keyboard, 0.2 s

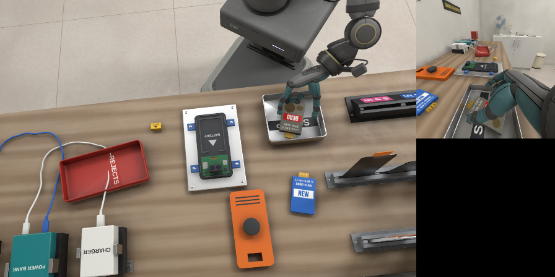R 176 724 335, -9 71 -69, -99 1 14, 47, tips 13 -1 104, 12 80 105, 5 36 62. Camera 1588, -5 94 35, 100 5 0

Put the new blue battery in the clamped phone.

> d1 r8 s38 k1 q13
